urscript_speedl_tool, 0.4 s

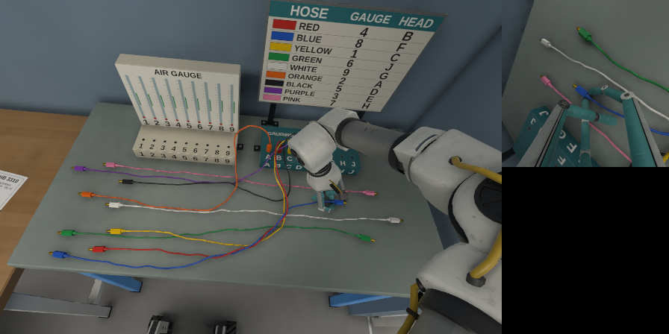R 295 677 318, 49 87 -2, -87 49 4, 42, tips 0 53 154, 13 7 200, -13 7 199. Base. Camera 692, 5 84 54, 100 -6 0

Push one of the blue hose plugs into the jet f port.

speedl(in_tool([0.000, 0.000, 0.000, 0.00, 0.00, 0.00]), a=5)
rq_move(213)
set_thumb([0.000, 0.000, 0.000])
set_index([-0.032, -0.010, -0.008])
set_middle([0.030, -0.013, -0.007])
set_base([0.000, 0.000, 0.000])
